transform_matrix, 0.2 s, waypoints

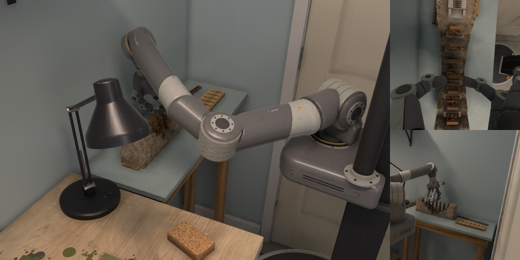R 623 102 981, 0 -31 -95, -99 -10 4, 32, tips 0 -29 158, 30 125 157, 0 26 160, -30 124 157. Base. Camera -121 1131 1686, 43 -74 -52, -86 -51 3
matrix: 0.111 -0.994 -0.003 0.623 -0.945 -0.105 -0.311 0.102 0.309 0.037 -0.950 0.981; gripper: 0.032; thumb: 0.000 -0.029 0.158; index: 0.030 0.125 0.157; middle: 0.000 0.026 0.160; ring: -0.030 0.124 0.157
base: 0.000 0.000 0.000

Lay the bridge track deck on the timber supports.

matrix: 0.111 -0.994 -0.003 0.623 -0.945 -0.104 -0.311 0.101 0.309 0.037 -0.950 0.993; gripper: 0.022; thumb: 0.000 -0.024 0.158; index: 0.030 0.124 0.157; middle: 0.000 0.021 0.160
